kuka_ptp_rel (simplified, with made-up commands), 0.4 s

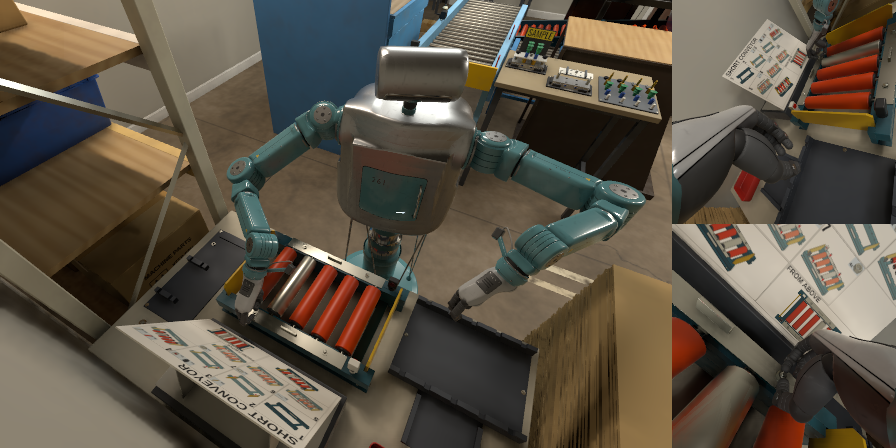R joints 59 47 -61 95 34 -69 57, 584 -282 71, 1 -1 -100, 98 -17 1, 1, tips 14 35 106, 20 58 107, 6 44 72. L joints 102 68 -87 114 93 -58 2, 479 240 247, 0 -1 -100, -71 70 -1, 20, tips 15 -29 125, 21 -64 125, 4 -64 125. Torso joints 306. Base. Camera 897 58 941, -62 -20 -76, -31 95 1

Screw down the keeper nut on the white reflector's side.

R: GRIP(4.6)
R: SET_thumb({thumb_x 0.0, thumb_y -7.3, thumb_z 2.2})
R: SET_index({index_x -2.3, index_y 9.2, index_z 2.4})
L: PTP_REL {A1 -0.01, A2 0.00, A3 0.00, A4 -0.04, A5 0.02, A6 0.01, A7 -0.05}
